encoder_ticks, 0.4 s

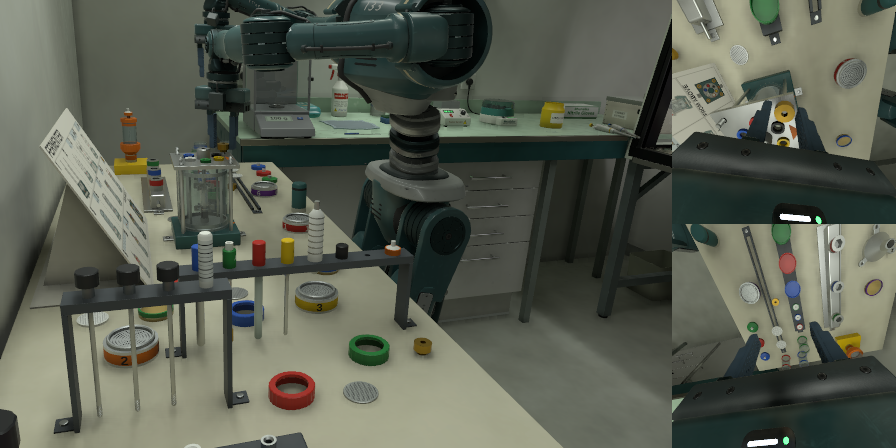R joints 85 85 -68 112 -84 106 -62, 362 -418 330, 0 0 -100, 100 -1 0, 69. L joints 85 -3 -92 84 -95 87 150, 392 -108 202, 1 0 -100, -89 46 -1, 34. Torso joints 497. Base. Camera 567 1168 449, -32 -89 -32, -95 32 5
3013,3010,1272,3318,1094,3251,1345,69,3017,2009,997,3002,967,3042,3754,34,497,0,0,2048

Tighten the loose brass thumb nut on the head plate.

3013,3010,1272,3318,1094,3251,1345,69,3017,2009,997,3002,967,3042,3753,0,497,0,0,2048
